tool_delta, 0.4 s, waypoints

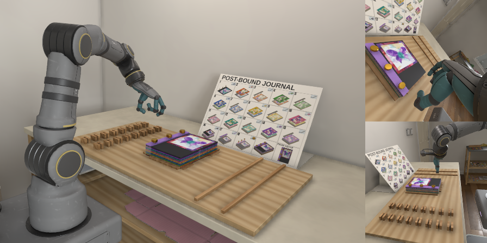R -93 267 978, 0 100 1, 88 0 -48, 28, tips 13 11 91, 13 68 92, 6 37 62. Base. Camera 1254, 1 28 96, 100 -5 0

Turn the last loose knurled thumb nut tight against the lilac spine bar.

R467493468500499500502t500499500i500501500m500500500 B500500500
